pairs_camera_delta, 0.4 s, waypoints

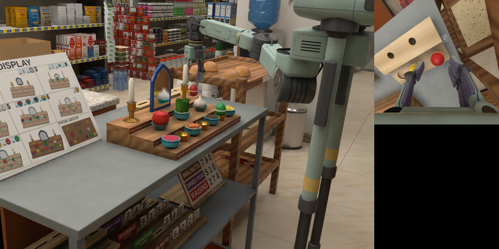R 29 -210 1867, -5 95 31, 86 -12 49, 56. Base. Camera 475, 5 -95 -31

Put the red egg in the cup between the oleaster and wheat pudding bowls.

position x=-2 y=+49 z=+16 rotation rx=+0.1 ry=+0.0 rz=+0.0 | base forward=+0 left=+0 turn_left=+0.0
